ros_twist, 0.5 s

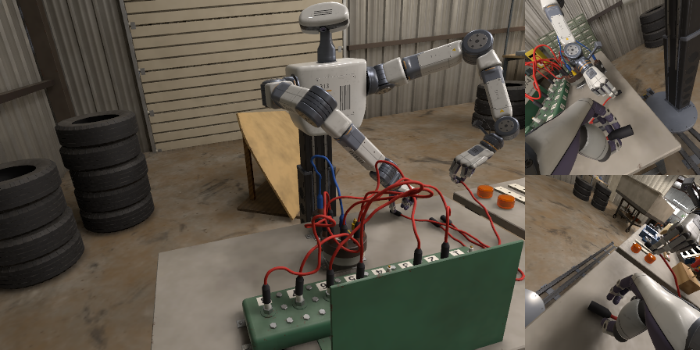R 375 134 39, -14 3 -99, -16 99 5, 32, tips 15 23 124, 24 70 125, 6 70 125, -10 40 66, -22 39 59. L 399 354 123, -21 -5 -98, 0 100 -5, 13, tips 13 -32 124, 24 -59 125, 7 -60 125, -10 -43 55, -22 -42 51. Base. Camera 1392 -562 674, -91 18 -37, 23 97 -9

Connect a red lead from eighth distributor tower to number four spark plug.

right_twist: {linear: {x: -0.003, y: 0.000, z: -0.035}, angular: {x: -0.01, y: -0.02, z: 0.00}}
right_gripper: {position: 0.032}
right_thumb: {thumb_x: 0.000, thumb_y: 0.000, thumb_z: 0.000}
right_index: {index_x: 0.000, index_y: 0.000, index_z: 0.000}
right_middle: {middle_x: 0.000, middle_y: 0.000, middle_z: 0.000}
right_ring: {ring_x: 0.000, ring_y: 0.000, ring_z: 0.000}
right_little: {little_x: 0.000, little_y: 0.000, little_z: 0.000}
left_twist: {linear: {x: 0.000, y: 0.000, z: 0.000}, angular: {x: 0.00, y: 0.00, z: 0.00}}
left_gripper: {position: 0.000}
left_thumb: {thumb_x: 0.000, thumb_y: 0.000, thumb_z: 0.000}
left_index: {index_x: 0.000, index_y: 0.000, index_z: 0.000}
left_middle: {middle_x: 0.000, middle_y: 0.000, middle_z: 0.000}
left_ring: {ring_x: 0.000, ring_y: 0.000, ring_z: 0.000}
left_little: {little_x: 0.000, little_y: 0.000, little_z: 0.000}
cmd_vel: {linear: {x: 0.000, y: 0.000}, angular: {z: 0.000}}
